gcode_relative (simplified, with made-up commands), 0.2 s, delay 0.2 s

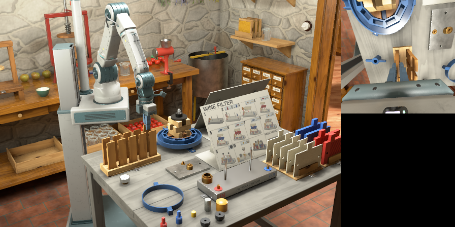R 254 -382 153, -1 0 -100, 44 -90 0, 7. Base. Camera 200 -2069 882, 9 93 -37, 99 -11 -2

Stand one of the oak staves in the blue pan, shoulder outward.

G91 G1 X7.1 Y4.6 Z15.9 A-0.2 B-0.1 C11.9 S0.1
